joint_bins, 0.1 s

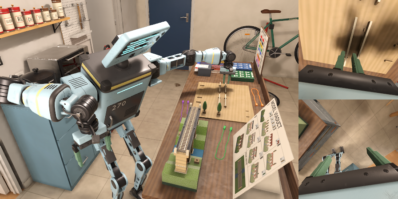R joints 8 122 26 116 119 -81 36, 411 -369 216, 0 0 -100, 0 -100 0, 110. L joints 115 91 -92 41 93 -87 -109, 263 840 66, -1 1 -100, -86 -51 0, 22. Torso joints 408. Base. Camera 1030 -617 788, -66 57 -48, 67 74 -5

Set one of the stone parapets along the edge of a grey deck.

128 128 128 128 128 128 128 255 123 127 124 127 135 133 128 50 128 128 128 128
